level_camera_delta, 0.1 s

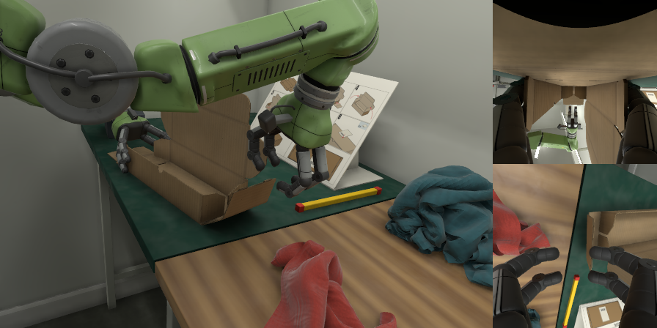R 71 238 534, -21 95 23, -65 -31 69, 36, tips 18 -26 130, 18 26 130, -18 25 130, -18 -25 130. L -211 344 832, 62 45 -64, 72 0 69, 121, tips 18 70 149, 18 -67 149, -18 -68 149, -18 70 148. Base. Camera 371, 4 38 93, 100 -9 0

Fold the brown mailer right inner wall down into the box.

R512539489504500505501t500500501i500501500m500501500r500499500 L501501498499500499505t500503500i500497498m500499500r500501500 B500500500
